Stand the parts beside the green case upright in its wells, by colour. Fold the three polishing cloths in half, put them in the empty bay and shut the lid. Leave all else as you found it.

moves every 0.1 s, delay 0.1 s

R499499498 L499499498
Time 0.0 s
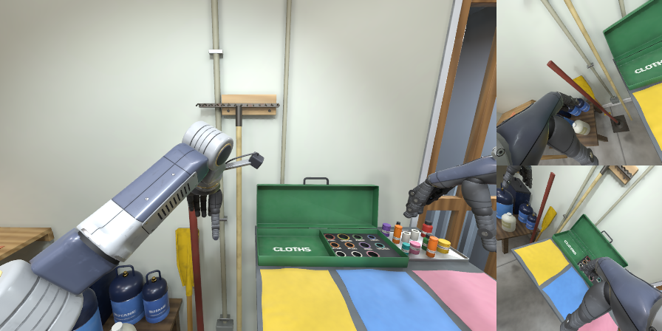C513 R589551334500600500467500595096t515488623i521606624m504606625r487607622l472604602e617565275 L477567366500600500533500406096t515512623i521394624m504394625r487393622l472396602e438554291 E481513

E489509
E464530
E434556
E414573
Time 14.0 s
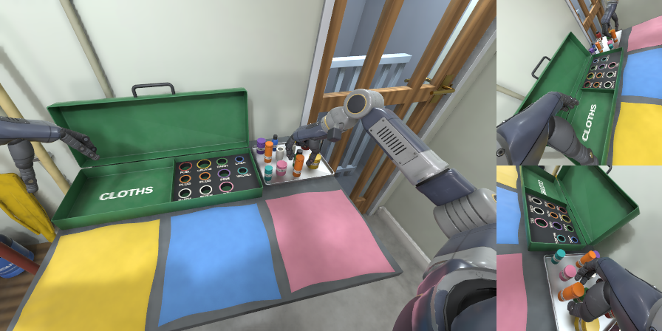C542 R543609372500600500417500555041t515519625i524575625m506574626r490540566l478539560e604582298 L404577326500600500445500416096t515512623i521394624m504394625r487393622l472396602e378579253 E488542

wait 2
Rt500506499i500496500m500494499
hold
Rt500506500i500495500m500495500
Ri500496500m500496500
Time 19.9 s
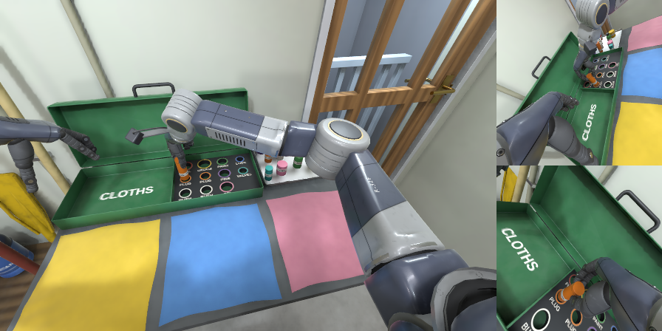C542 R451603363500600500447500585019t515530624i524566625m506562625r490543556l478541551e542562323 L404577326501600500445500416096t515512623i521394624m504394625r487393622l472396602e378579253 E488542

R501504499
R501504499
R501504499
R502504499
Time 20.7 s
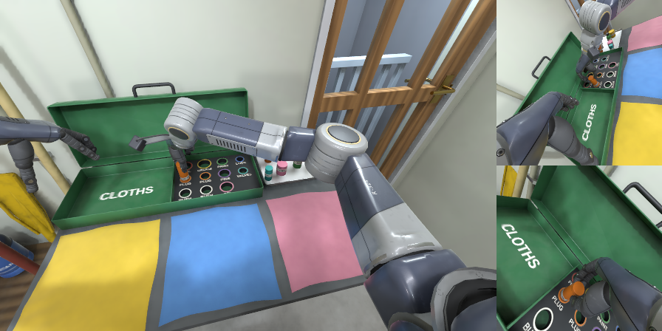C542 R451608363500600500447500585019t515530624i524566625m506562625r490543556l478541551e542564324 L404577326501600500445500416096t515512623i521394624m504394625r487393622l472396602e378579253 E488542

hold
R501501499
hold
R502501499
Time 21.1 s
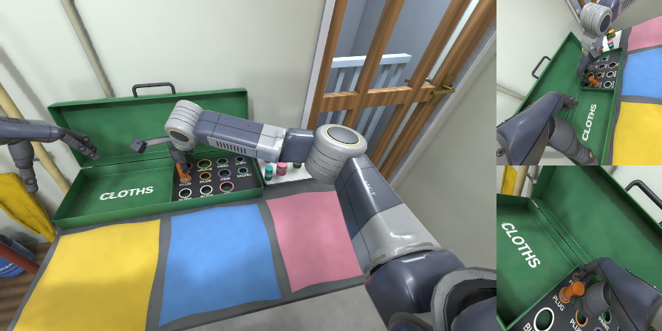C542 R451609363500600501447499585019t515530624i524566625m506562625r490543556l478541551e542565324 L404577326501600500445500416096t515512623i521394624m504394625r487393622l472396602e378579253 E488542

hold
R501502500
hold
R501501499
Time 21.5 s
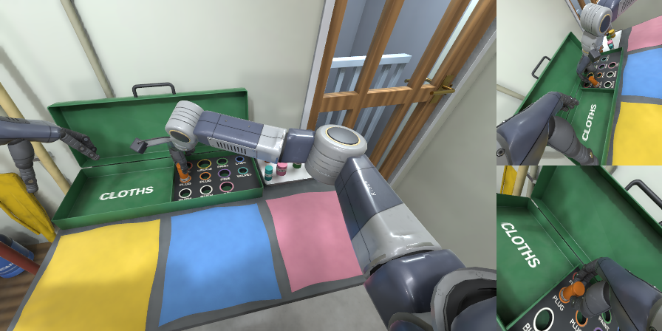C542 R451609363500600501447499585019t515530624i524565625m506562625r490543556l478541551e542565324 L404577326500600500445500416096t515512623i521394624m504394625r487393622l472396602e378580253 E488542

hold
hold
R501499499
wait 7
Rt502512496i499493498m500495498
Rt501504499i500498499m500498499
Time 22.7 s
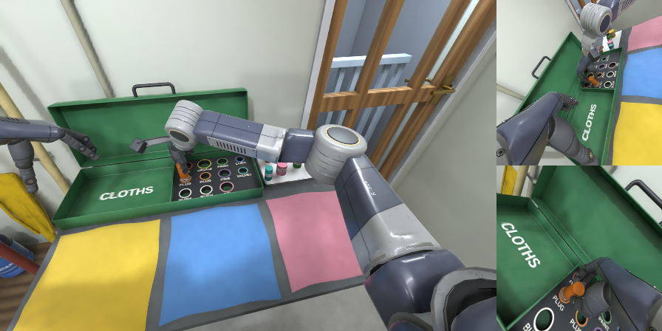C542 R451609363500600500447500585019t515530624i524565625m506562625r490543556l478541551e542565324 L404577326501600500445500416096t515512623i521394624m504394625r487393622l472396602e378579253 E488542

Rt500499500i500501500m500501500
Rt500498500i500502500m500502500
Rt500497500i500503500m500503500
Rt500496500i500504500m500504500
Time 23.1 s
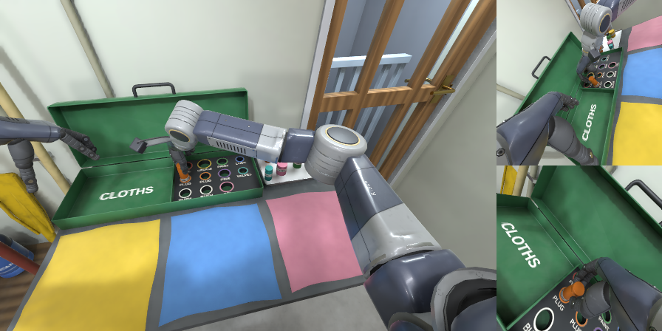C542 R451609363500600500447500585024t516527624i524567625m506564625r490543556l478541551e542565324 L404577326501600500445500416096t515512623i521394624m504394625r487393622l472396602e378579253 E488542

Rt500496500i500504500m500506500r500500503l500499504
Ri500502500r500499504l500499503
Rr500498507l501498505
Rr500499504l501500503
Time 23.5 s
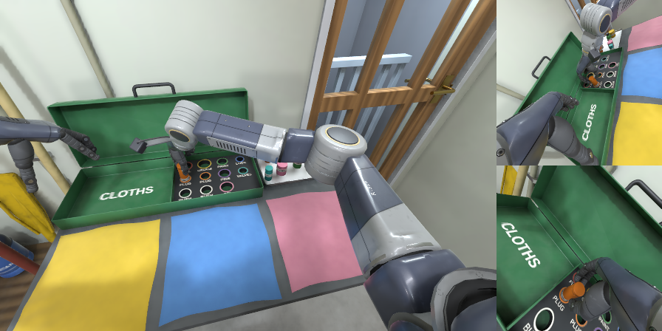C542 R451609363500600500447500585032t515523624i524571625m506570625r490542559l478540554e542565324 L404577326501600500445500416096t515512623i521394624m504394625r487393622l472396602e378579253 E488542

Rr500501503l500500503
Rr500500502l500500503
Rr500500502l500500502
hold
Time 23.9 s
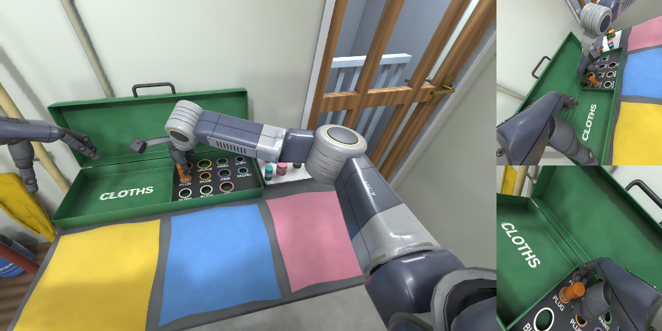C542 R451609363500600500447500585033t515523624i524571625m506570625r490541565l478540558e542565324 L404577326501600500445500416096t515512623i521394624m504394625r487393622l472396602e378579253 E488542

Rr500499501l501500501
Rt500495500i500504500m500505500r500499501
R502497499t500490500i500510500m500511500
R502493500r500500501l500499501
R502484500
R504477499
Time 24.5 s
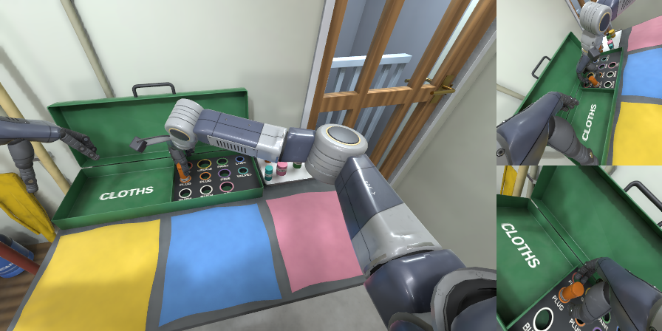C542 R451607363500600500447500585051t515514624i524580625m506580625r490540566l479539560e542563324 L404577326501600500445500416096t515512623i521394624m504394625r487393622l472396602e378579253 E488542

R512476501500501499500
R522480503
R533488505501500499500e526494501
R541496506e534496500
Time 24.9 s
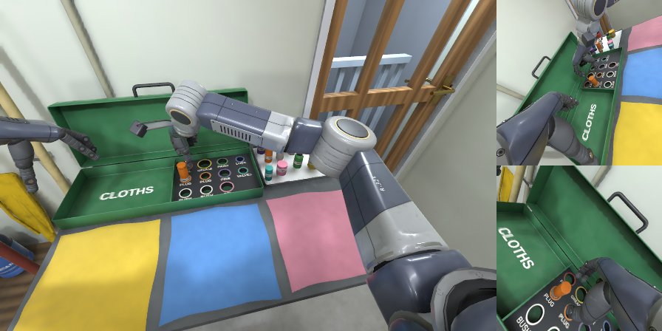C542 R458597364501600501448500585053t515513624i524581625m506581625r490540566l478539560e550560324 L404577326501600500445500416096t515512623i521394624m504394625r487393622l472396602e378579253 E488542

R544499507501500498500
R543499507
R542500507500500498500
R543500507501500498500e533501493
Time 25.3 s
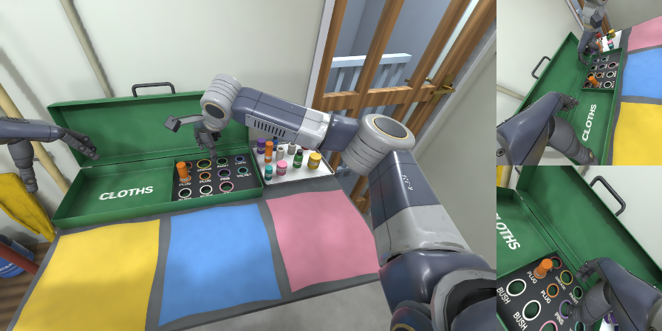C542 R476597368503600502448500585053t515513624i524581625m506581625r490540566l478539560e565560322 L404576326501600500445500416096t515512623i521394624m504394625r487393622l472396602e378579253 E488542

R543499507501500498500
R544499507501500498500
R543500506501500498500
R543500507e528504488
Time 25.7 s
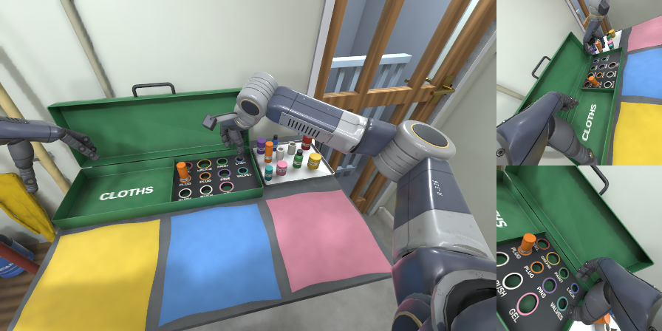C542 R495597371506600504448499585053t515513624i524581625m506581625r490540566l478539560e580562318 L404577326501600500445500416096t515512623i521394624m504394625r487393622l472396602e378580253 E488542

R543499507500500498500e526501487
R543499507501500498500e525501486
R543500507501500498500e524504485
R543499507501500498500e522503485
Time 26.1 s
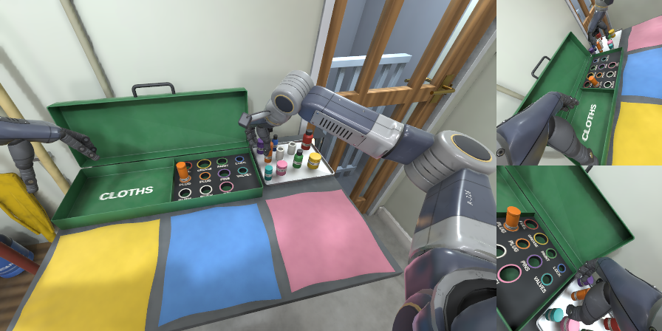C542 R514597375509599505448500585053t515513624i524581625m506581625r490540566l478539560e592563311 L404576326500600500445500416096t515512623i521394624m504394625r487393622l472396602e378579253 E488542

R543500506501500498500e522505484
R543499507e519505485
R542500507501500498500e517504485
R542500507501500498500e516503485
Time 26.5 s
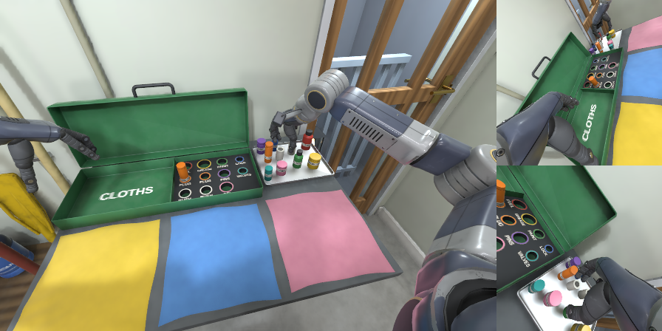C542 R534597378511599507448500585053t515513624i524581625m506581625r490540566l478539560e601565303 L404577326500600500445500416096t515512623i521394624m504394625r487393622l472396602e378580253 E488542

R543499507501500498500
R542500506501500498500
R537505505
R531511505501500499500
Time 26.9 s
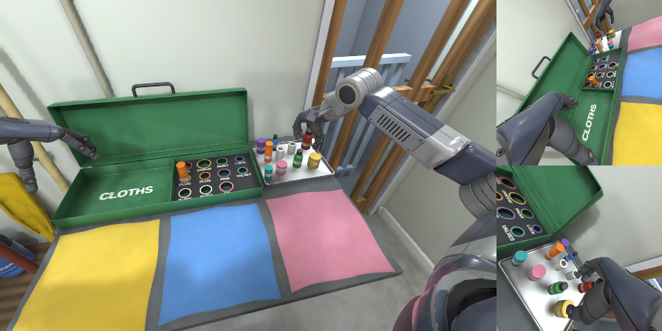C542 R552597382514599508448500585053t515513624i524581625m506581625r490540566l478539560e607568297 L404576326500600500445500416096t515512623i521394624m504394625r487393622l472396602e378579253 E488542

R519523503e506512491
R508534500
R502533499
R500527499
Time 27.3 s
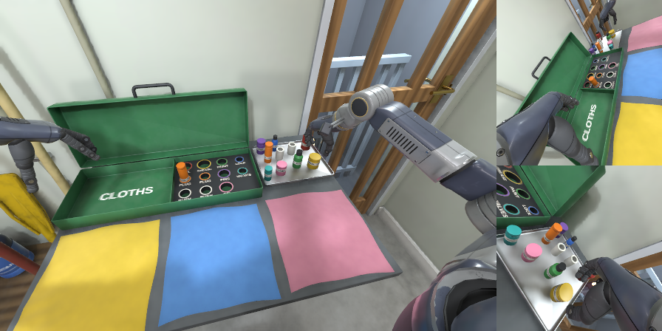C542 R559610383515599509448500585053t515513624i524581625m506581625r490540566l478539560e609575294 L404577326500600500445500416096t515512623i521394624m504394625r487393622l472396602e378580253 E488542

R499518499
R500510499
R500504498
hold
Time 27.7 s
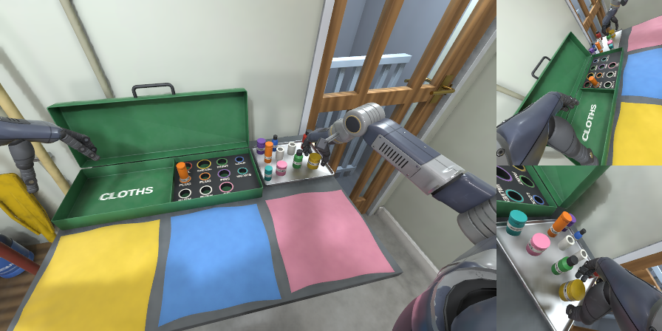C542 R559617383515599509448500585053t515513624i524581625m506581625r490540566l478539560e609578293 L404577326500600500445500416096t515512623i521394624m504394625r487393622l472396602e378580253 E488542

hold
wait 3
R499499499
hold
hold
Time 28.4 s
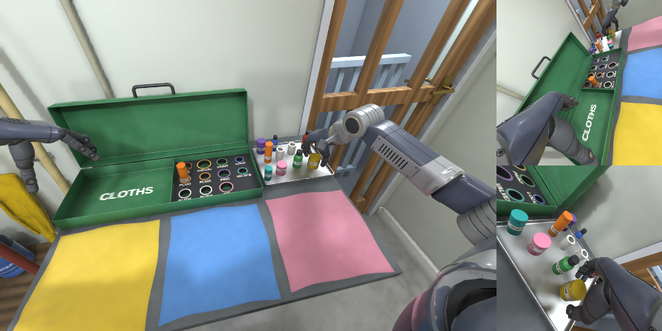C542 R559617383515599509448500585053t515513624i524581625m506581625r490540566l478539560e609578293 L404577326500600500445500416096t515512623i521394624m504394625r487393622l472396602e378580253 E488542

hold
R499498500t500507500i500495500m500495500
R499498501
Ri500495500
Rt500504500i500495500m500496500
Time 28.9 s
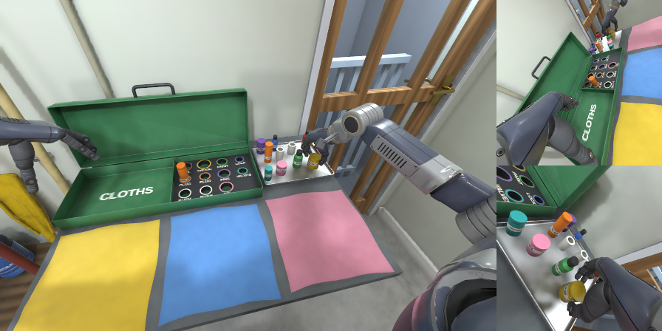C542 R559616384515599509448500585042t515519624i524576625m506577625r490540566l478539560e608578293 L404577326500600500445500416096t515512623i521394624m504394625r487393622l472396602e378580253 E488542

R500499499t500503500i500495500m500496500
Rt500503500i500495500m500496500
Rt500499500i499500500m500496500
Ri500501500m500496500
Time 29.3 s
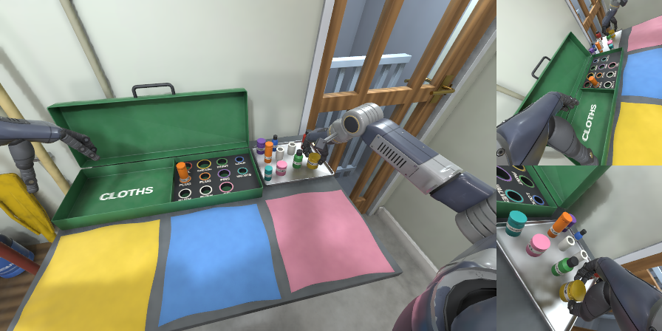C542 R559616384515599509448500585037t515521625i524572625m506572625r490540566l478539560e608578294 L404577326500600500445500416096t515512623i521394624m504394625r487393622l472396602e378580253 E488542

Rm500496500
Rt500505500i500498500m500500499l501500499
Rt500510498i499495499m500499499r500500498l501501498
Rr500500497l501500497
Rm500496499l501500497
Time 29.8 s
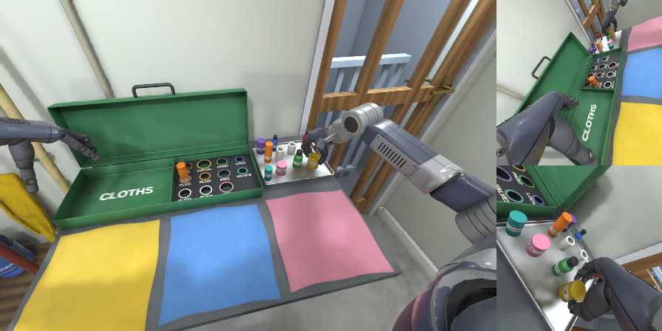C542 R559616384515599509448500585035t515522624i524572625m506571625r490540564l479539558e608578293 L404577326500600500445500416096t515512623i521394624m504394625r487393622l472396602e378580253 E488542

Rt501509498i500495499m500495499r500500497l501500497
Rt501510498i500494499r500500497
Rt501511498m500495499l500500498
Rt501512498i499493499m500494499r500500497l500500498
R500498499l500500498
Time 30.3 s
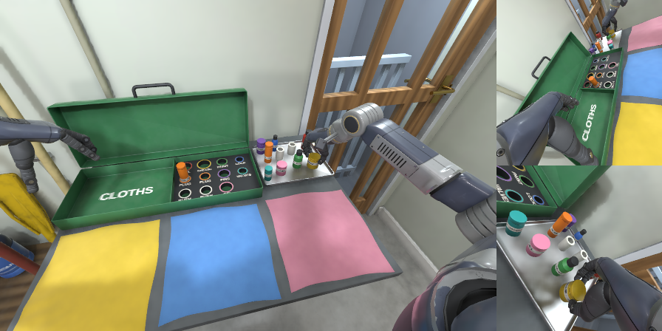C542 R559616384515599509448500585034t515522624i524572625m506571625r490540561l479539555e608578293 L404577326500600500445500416096t515512623i521394624m504394625r487393622l472396602e378580253 E488542

R500495499t501513498r500501497l500501498
R500491499i499493499m500494498l500501498e499492504
R500483499r500501498e499488505
R500475499t501514497m499493498r500501498l500501499e500486503
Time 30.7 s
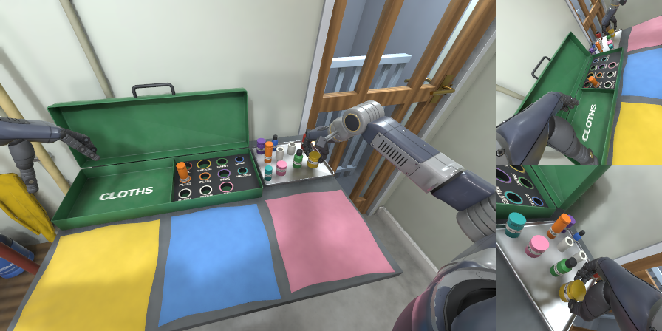C542 R559613384515599509448500585034t515522624i524572625m507571625r490541558l479540552e609575294 L404577326500600500445500416096t515512623i521394624m504394625r487393622l472396602e378580253 E488542

R499466499
R496461499500499499500i499492499r500501499l500501499
R487468499500496499500t501515496i499492498r500502499
R477479498500492500500
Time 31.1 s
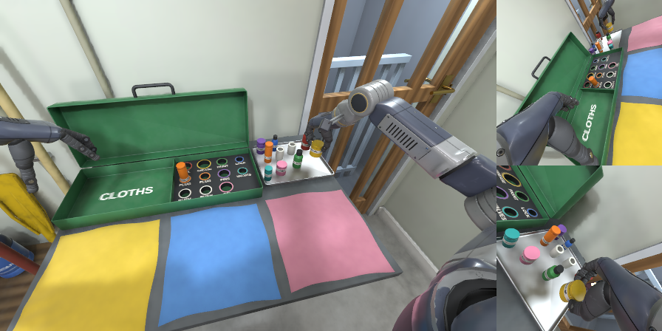C542 R557599384515598509447500585034t515522624i524571626m506570625r490542556l478541551e607568297 L404577326500600500445500416096t515512623i521394624m504394625r487393622l472396602e378580253 E488542

R467489498500489500500e487494515
R460496498500487500500t501516496e484497517
R457499498500485500500i499491498m500493497e482499518
R457500497500485501500e480502518
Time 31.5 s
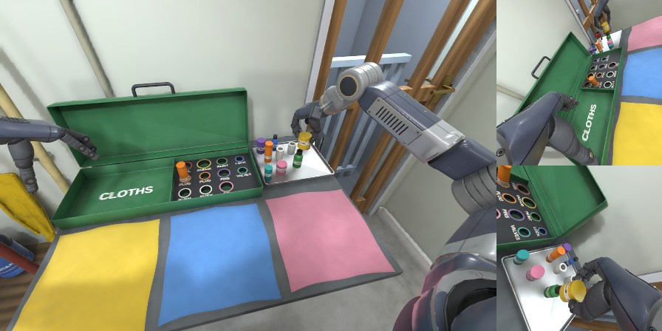C542 R541595383513598511432501574033t515523624i524571625m506570625r490543556l478541551e601566304 L404576326500600500445500416096t515512623i521394624m504394625r487393622l472396602e378580253 E488542

R457500497500485501500e479501518
R457499497500485500500
R458499497500486500500
R457498498501486500500
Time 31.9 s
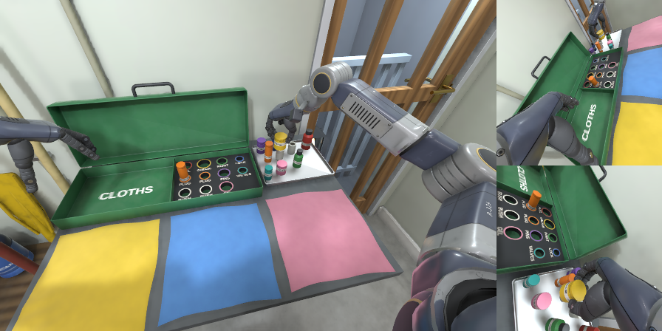C542 R522594383511598514417501556033t515523624i524571625m506570625r490543556l478541551e591565312 L404576326500600500445500416096t515512623i521394624m504394625r487393622l472396602e378579253 E488542

R457500498500485501500
R457500497500485501500e469500516
R458500497501485500500e469497514
R458499498501485500500e465496514
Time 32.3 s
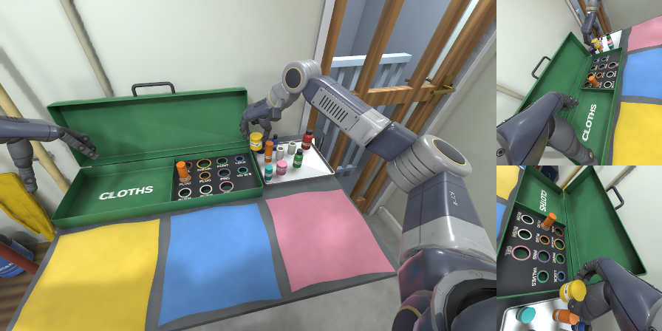C542 R502595382507599516407501535033t515523624i524571625m506570625r490543556l478541551e578566318 L404577326500600500445500416096t515512623i521394624m504394625r487393622l472396602e378579253 E488542

R458499498500486500500
R458499498500486500500
R458499497500485501500
R458499497500485501500 L501499499
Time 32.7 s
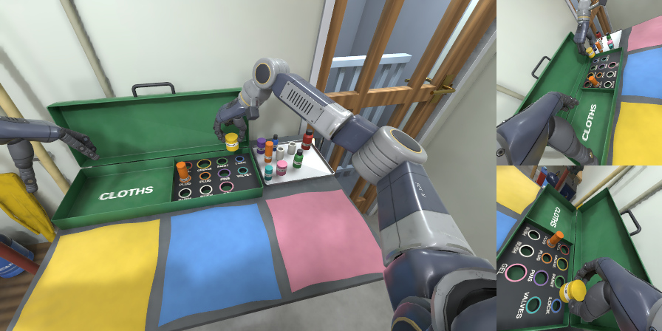C542 R483595382503599517401501513033t515523624i524571625m506570625r490543556l478541551e560565323 L404577326500600500445500416096t515512623i521394624m504394625r487393622l472396602e378579253 E488542

R460501498501486500500
R463504498501487500500
R473514498500491500500
R484524498500494501500e481506498
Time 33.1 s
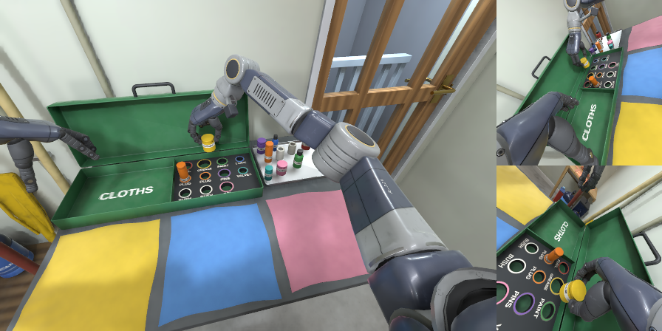C542 R465597381500599517400501492033t515523624i524571625m506570624r490543556l478541551e542565323 L404577326500600500445500416096t515512623i521394624m504394625r487393622l472396602e378579253 E488542

R494528499
R501525499
R502518499
R501510499
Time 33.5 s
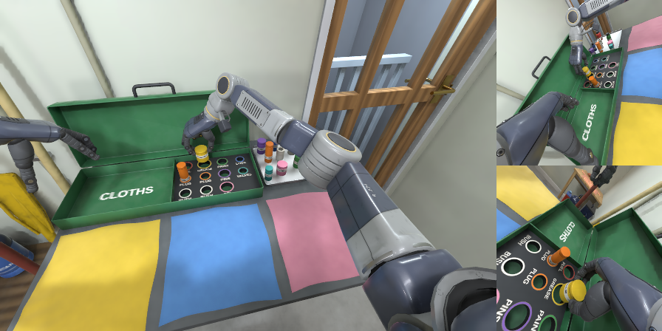C542 R463609381498599517401500489033t515523624i524571625m506570624r490543556l478541551e541570323 L404577326500600500445500416096t515512623i521394624m504394625r487393622l472396602e378579253 E488542

R501504498
hold
hold
hold
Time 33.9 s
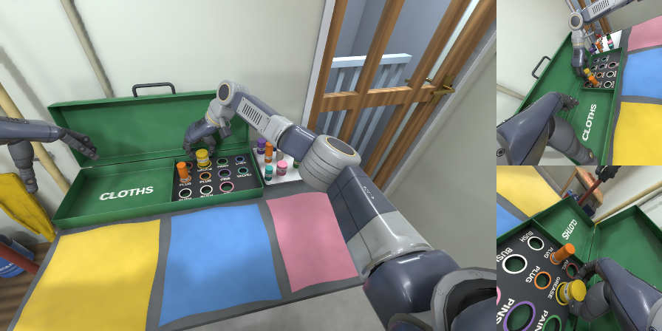C542 R462611381498599517401500489033t515523624i524571625m506570624r490543556l478541551e541570323 L404577326501600500445500416096t515512623i521394624m504394625r487393622l472396602e378579253 E488542

hold
hold
R502499498
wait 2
R502499499
